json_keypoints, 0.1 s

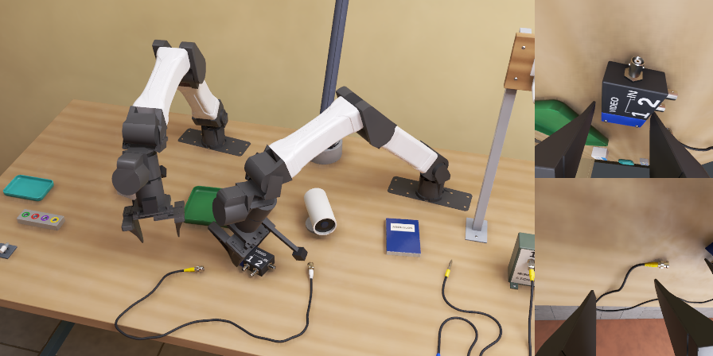R 507 -196 83, 28 22 -93, -54 84 4, 75. L 434 -27 21, -12 -47 -88, 97 -22 -1, 70. Camera 1317 432 1042, -71 -32 -63, -39 92 -3
{"right": {"points": [473.4, -223.1, 195.1, 532.8, -236.1, 81.3, 481.6, -156.2, 85.1]}, "left": {"points": [447.6, 29.7, 126.1, 477.7, -36.6, 20.5, 389.6, -16.5, 21.5]}}

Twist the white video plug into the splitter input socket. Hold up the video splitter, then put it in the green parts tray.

{"right": {"points": [473.4, -222.9, 195.0, 532.8, -236.2, 81.1, 481.7, -156.2, 84.8]}, "left": {"points": [446.9, 30.3, 126.0, 476.4, -35.5, 20.0, 388.3, -15.4, 21.5]}}
